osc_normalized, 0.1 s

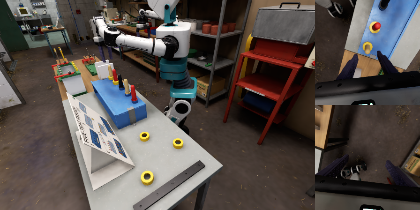R 400 -439 275, 0 0 -100, -50 -87 0, 128. L 537 89 272, 0 0 -100, 27 96 0, 65. Base. Camera -101 1141 643, 20 -79 -57, -98 -21 -4

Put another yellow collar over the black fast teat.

[0.000, 0.000, 0.000, 0.000, 0.000, 0.000, -1.00, 0.000, 0.000, 0.000, 0.000, 0.000, 0.000, -0.02, 0.000, 0.000, 0.004]
